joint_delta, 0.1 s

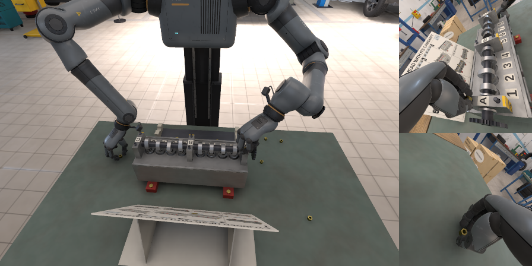R joints 68 56 -131 105 -161 60 -24, 365 -340 9, 0 1 -100, 72 -69 -1, 18, tips 16 29 124, 25 64 124, 6 63 124, -13 40 67. L joints 0 52 -13 107 -105 62 137, 447 194 198, 0 -1 -100, -52 85 -1, 4, tips 16 -35 124, 24 -57 125, 6 -54 125, -14 -43 56. Torso joints 829. Base. Camera 912 87 704, -72 -8 -69, -9 100 -2

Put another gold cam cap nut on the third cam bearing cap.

R499498501499500504500491t501506499i500496500m500496500r500500500 L511499493486511511474496t500489497i499507498m500506497r500500500 B500500500
